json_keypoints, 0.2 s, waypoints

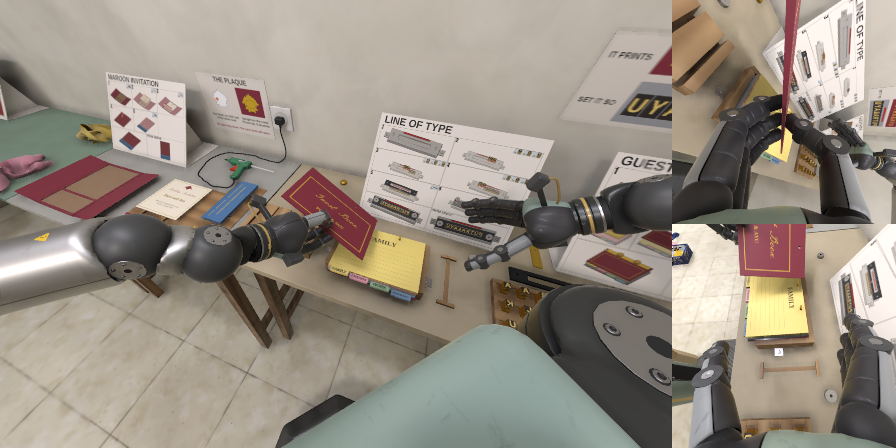R 283 -421 175, 58 54 -62, 68 -73 0, 126, tips 0 -75 145, 23 74 147, 0 74 147, -23 74 147. L 441 -163 170, 32 -83 -46, -23 -54 81, 0, tips 0 8 144, 23 -6 146, 0 -7 146, -23 -7 146. Base. Head -26 46. Camera 124 -37 534, 62 -30 -72, -44 -90 0
{"right": {"points": [214.5, -485.6, 248.6, 233.5, -367.5, 174.8, 333.4, -474.1, 174.7], "thumb": [0.0, -75.3, 145.1], "index": [23.0, 73.6, 146.7], "middle": [0.0, 73.6, 146.7], "ring": [-23.0, 73.6, 146.7]}, "left": {"points": [403.2, -64.2, 225.7, 438.8, -168.9, 178.0, 443.4, -158.1, 161.9], "thumb": [0.0, 8.1, 143.9], "index": [23.0, -6.2, 146.3], "middle": [0.0, -6.5, 146.5], "ring": [-23.0, -6.9, 146.2]}, "base": [0.0, 0.0, 0.000], "head": [-0.453, 0.807]}

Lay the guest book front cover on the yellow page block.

{"right": {"points": [214.5, -485.6, 248.5, 233.7, -367.6, 174.6, 333.6, -474.2, 174.7]}, "left": {"points": [383.5, -80.5, 216.2, 416.6, -188.2, 173.5, 418.9, -178.7, 156.0], "thumb": [0.0, -14.9, 130.9], "index": [23.0, 8.8, 139.2], "middle": [0.0, 7.9, 138.9], "ring": [-23.0, 7.2, 139.6]}, "base": [0.0, 0.1, 0.000], "head": [-0.452, 0.808]}
